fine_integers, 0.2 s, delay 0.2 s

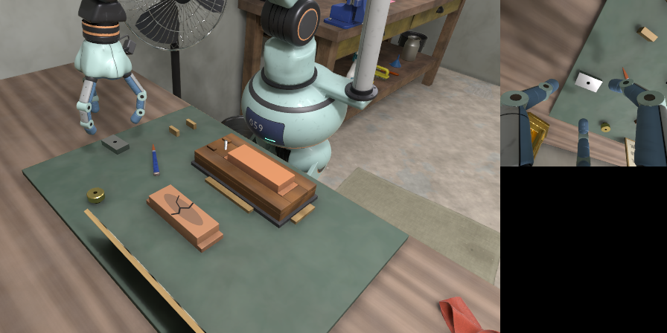R 500 -39 82, 10 0 -99, 8 100 0, 85, tips 0 -51 147, 44 25 146, -44 25 146. Base. Camera 821 562 468, -63 -48 -61, -65 76 7
49987,-3895,8221,1226,30339,1,8513,0,-5057,14685,4373,2524,14634,-4405,2497,14634,0,0,0

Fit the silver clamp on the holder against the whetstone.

50207,-4448,5933,-420,31334,19,8465,0,-5038,14685,4366,2504,14634,-4412,2544,14646,-1,1,0
